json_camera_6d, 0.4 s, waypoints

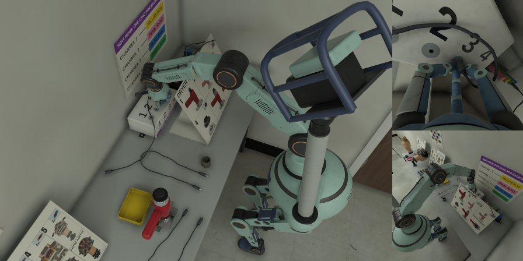R -151 -141 1562, 10 30 95, 27 -93 26, 0, tips 0 -9 141, -2 9 145, -4 -1 142. Base. Camera 1276, 0 -59 -81
{"arm": {"position": [-0.151, -0.141, 1.562], "rotation": [-0.957, -0.233, 0.171, 0.272, -0.926, 0.262], "gripper": 0.000, "thumb": [0.000, -0.009, 0.141], "index": [-0.002, 0.009, 0.145], "middle": [-0.004, -0.001, 0.142]}, "base": [0.000, 0.000, 0.000]}

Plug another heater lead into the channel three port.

{"arm": {"position": [-0.153, -0.134, 1.577], "rotation": [-0.957, -0.230, 0.179, 0.272, -0.927, 0.260], "gripper": 0.030, "thumb": [0.000, 0.009, 0.131], "index": [-0.029, -0.016, 0.114], "middle": [0.024, -0.013, 0.118]}, "base": [-0.001, 0.000, 0.000]}
